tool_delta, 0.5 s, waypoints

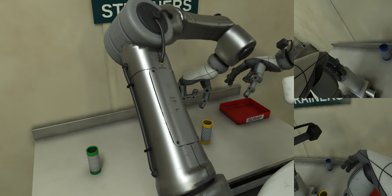R 302 348 723, -59 80 -13, -22 0 98, 83, tips 10 1 134, 25 100 136, 6 100 135, -11 43 71. L 139 380 671, -1 100 0, 97 1 -22, 44, tips 13 -19 134, 26 -84 135, 5 -75 133, -11 -43 70. Base. Camera 574, -1 47 88, 100 2 0

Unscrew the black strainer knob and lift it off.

R500501501500500500501t500500500i500500500m500500500r501500500 L521465503500501501506t500500500i500501500m502486503r500500501 B500500500
